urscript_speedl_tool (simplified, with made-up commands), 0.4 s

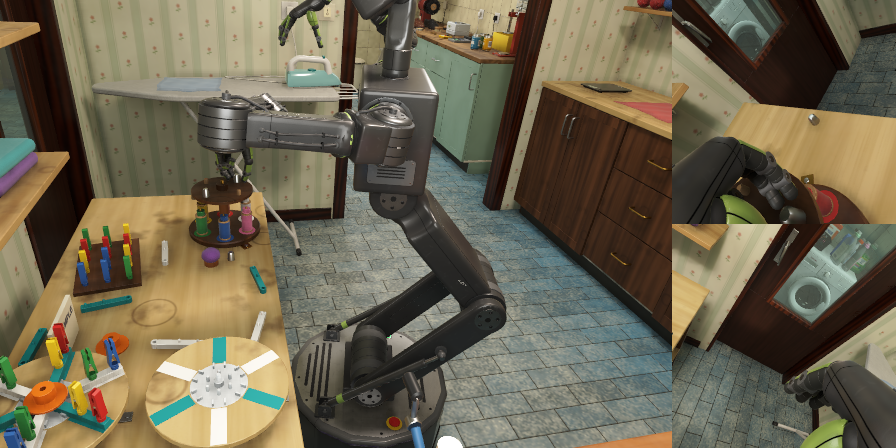R -94 230 1549, 0 100 0, -100 0 6, 96, tips 15 -12 123, 21 106 124, 4 106 125, -13 107 122, -28 104 102. L -235 515 1167, 0 100 0, 91 0 -42, 29, tips 15 -25 124, 24 -69 125, 6 -69 125, -10 -40 66, -21 -39 59. Base. Camera 1437, 3 49 87, 100 -5 0

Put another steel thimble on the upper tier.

right: speedl(in_tool([0.000, 0.000, 0.000, 0.00, 0.00, 0.00]), a=5)
right: rq_move(0)
right: set_thumb([0.000, 0.000, 0.000])
right: set_index([0.000, 0.000, 0.000])
right: set_middle([0.000, 0.000, 0.000])
right: set_ring([0.000, 0.000, 0.000])
right: set_little([0.000, 0.000, 0.000])
left: speedl(in_tool([0.005, -0.020, -0.055, 0.00, 0.00, 0.00]), a=5)
left: rq_move(177)
left: set_thumb([0.000, 0.000, 0.000])
left: set_index([0.000, 0.000, 0.000])
left: set_middle([0.000, 0.000, 0.000])
left: set_ring([0.000, 0.000, 0.000])
left: set_little([0.000, 0.000, 0.000])
set_base([0.000, 0.000, 0.000])
